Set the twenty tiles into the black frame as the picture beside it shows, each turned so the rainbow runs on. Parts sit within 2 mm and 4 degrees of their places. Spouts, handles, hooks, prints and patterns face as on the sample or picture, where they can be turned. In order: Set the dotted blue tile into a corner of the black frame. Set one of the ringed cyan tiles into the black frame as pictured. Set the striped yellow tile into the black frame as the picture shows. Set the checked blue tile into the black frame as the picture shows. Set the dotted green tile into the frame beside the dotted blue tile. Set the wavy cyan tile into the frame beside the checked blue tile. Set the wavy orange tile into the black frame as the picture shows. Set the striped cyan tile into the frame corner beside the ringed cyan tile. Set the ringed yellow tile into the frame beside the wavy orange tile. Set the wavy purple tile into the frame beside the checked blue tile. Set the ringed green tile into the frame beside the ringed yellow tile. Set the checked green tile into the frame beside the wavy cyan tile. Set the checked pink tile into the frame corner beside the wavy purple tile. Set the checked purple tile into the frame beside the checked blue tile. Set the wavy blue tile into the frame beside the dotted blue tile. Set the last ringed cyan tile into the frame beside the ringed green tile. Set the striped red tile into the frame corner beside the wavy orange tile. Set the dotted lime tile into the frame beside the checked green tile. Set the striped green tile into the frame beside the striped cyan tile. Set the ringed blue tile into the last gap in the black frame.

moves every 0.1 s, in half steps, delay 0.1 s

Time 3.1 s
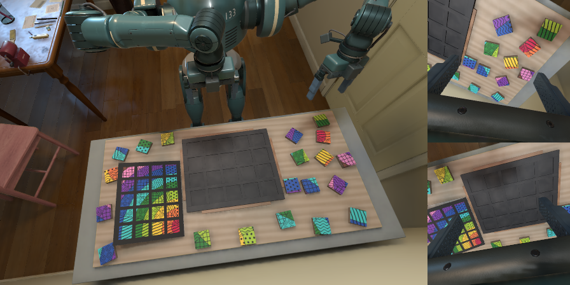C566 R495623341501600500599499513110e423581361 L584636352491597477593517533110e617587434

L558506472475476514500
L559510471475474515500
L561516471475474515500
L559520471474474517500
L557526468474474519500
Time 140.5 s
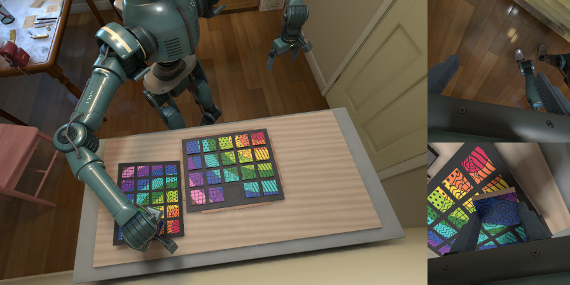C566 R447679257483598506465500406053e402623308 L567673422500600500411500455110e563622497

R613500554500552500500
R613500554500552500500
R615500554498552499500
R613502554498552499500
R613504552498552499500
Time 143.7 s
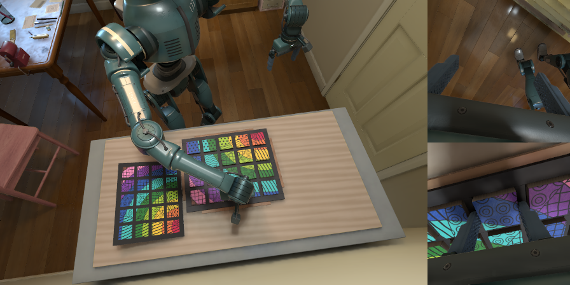C566 R512697288497598517401499487056e448631314 L567673422500600500411500455110e563622497

R487464500498500499500
R471454498496500499540
R449448500494500498540
R427444498494500500540
R407444500492500499540
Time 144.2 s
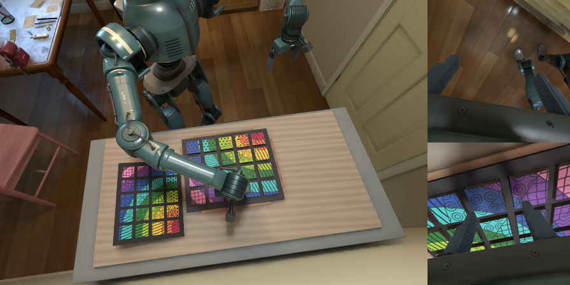C566 R506687288498599514401500487070e438626310 L567673422500600500411500455110e563622497

R397446498492500499500
R392450499492500499500
R394458500492500499500
R396468500492500499500
R410478498492500499500
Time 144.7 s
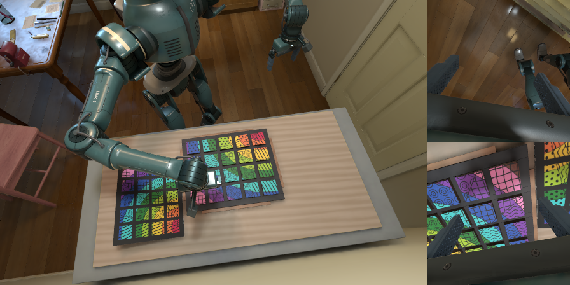C566 R480674288499600506401500487110e409620307 L567673422500600500411500455110e563622497

R429488499494500500500
R451494500496500501500
R473498499
R490500499
R498500499500498500500
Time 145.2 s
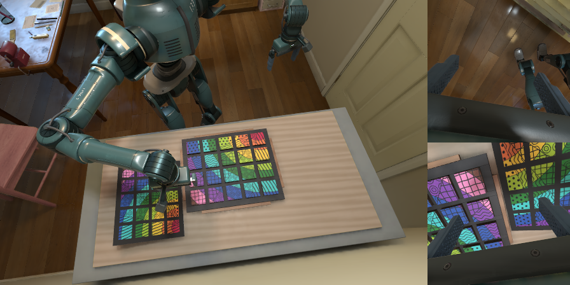C566 R464671288500600500401500488110e392620311 L567673422500600500411500455110e563622497

hold
hold
hold
hold
hold
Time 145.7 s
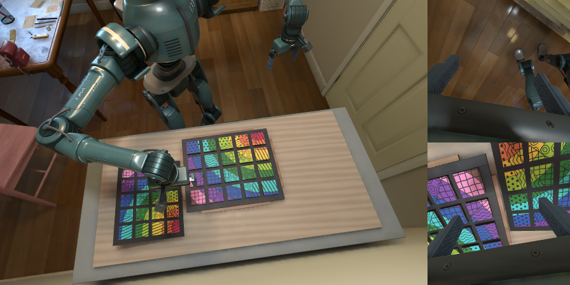C566 R463671288500600500401500487110e392620311 L567673422500600500411500455110e563622497

hold
hold
hold
hold
hold
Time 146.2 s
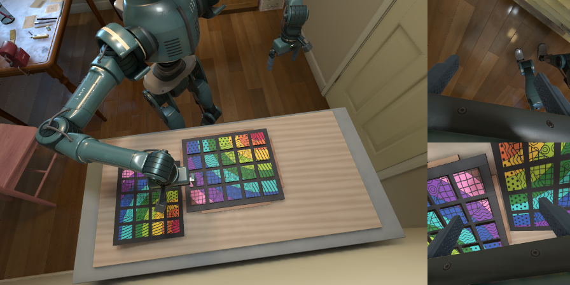C566 R463671288500600500401500487110e392620311 L567673422500600500411500455110e563622497

done
